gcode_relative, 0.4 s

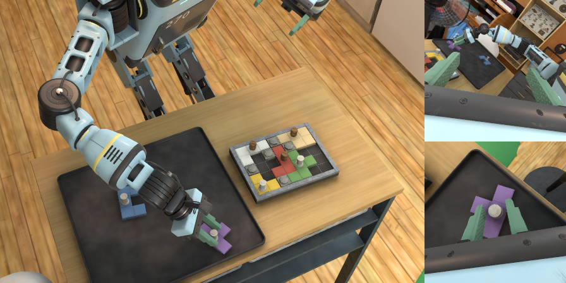R 652 -416 857, 50 35 -79, 57 -82 0, 34. L 404 46 1125, 18 -98 -7, -91 -19 36, 110. Base. Camera 1064 -821 1984, -44 42 -79, 69 72 0

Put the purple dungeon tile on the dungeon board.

T1 G91 G1 X0.2 Y0.0 Z-1.9 A0.0 B0.0 C0.0 S0.2
